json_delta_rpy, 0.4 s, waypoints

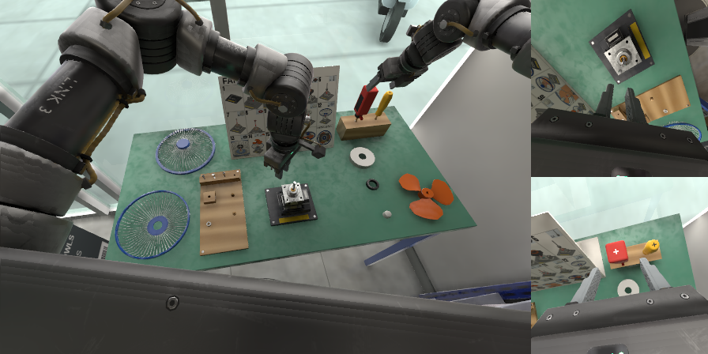R 776 -296 260, 45 12 -88, 26 -97 0, 70. L 470 -2 174, 2 -1 -100, -87 50 -2, 22. Camera 119 6 696, 53 6 -85, 11 -99 0

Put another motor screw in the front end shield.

{"right": {"position": {"x": 0.2, "y": 0.9, "z": 0.2}, "rotation": {"roll": -0.2, "pitch": -0.1, "yaw": 0.1}, "grip": 0.62}, "left": {"position": {"x": 33.8, "y": 140.2, "z": -38.1}, "rotation": {"roll": 0.4, "pitch": 0.6, "yaw": 0.0}}}
